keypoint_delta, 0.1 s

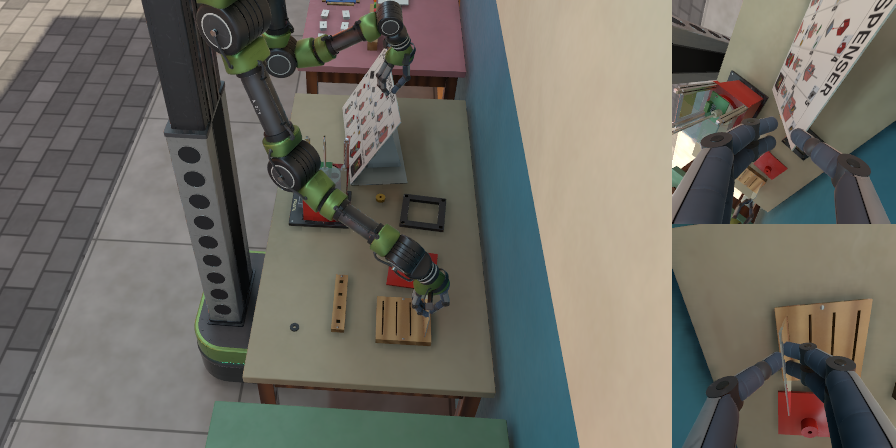R 245 1435 1009, 4 100 0, -100 4 7, 0, tips 0 -8 144, 12 6 146, -12 6 146. L 165 1200 1660, -21 97 -15, 88 26 40, 14, tips 0 16 145, 12 -15 146, -12 -15 146. Base. Camera 1538, 0 74 68, 100 0 0

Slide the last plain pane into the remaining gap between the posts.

R500499499t500528481i500477487m500477487 L500500500496499499504501502t500501500i500500500m500501500 B500500500
